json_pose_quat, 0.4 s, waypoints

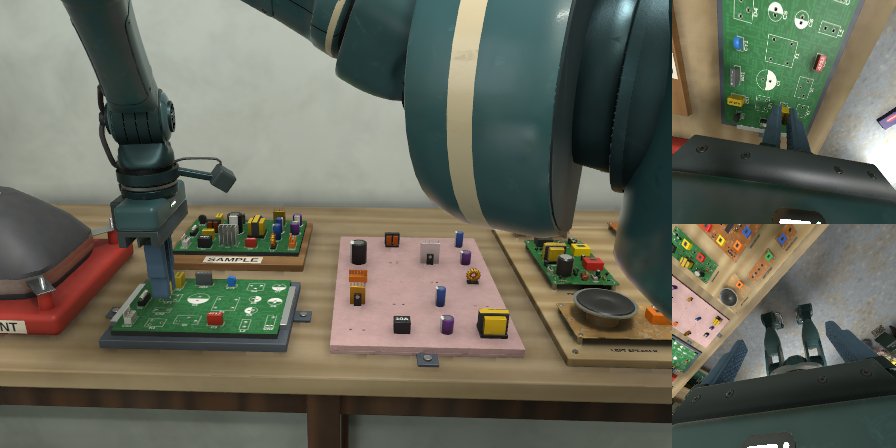R 351 -27 372, 0 0 -100, 0 -100 0, 110. L 128 653 44, 0 -1 -100, -86 -51 0, 9. Base. Camera -282 120 372, 78 52 -36, 55 -83 0
{"right": {"position": [0.351, -0.027, 0.372], "rotation": [0.001, -1.000, 0.001, 0.000], "gripper": 0.110}, "left": {"position": [0.128, 0.653, 0.044], "rotation": [0.002, 0.870, -0.493, 0.004], "gripper": 0.009}, "base": [0.000, 0.000, 0.000]}

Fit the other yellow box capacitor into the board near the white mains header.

{"right": {"position": [0.352, -0.027, 0.372]}, "left": {"position": [0.125, 0.656, 0.032], "rotation": [-0.001, 0.870, -0.493, 0.001], "gripper": 0.007}}
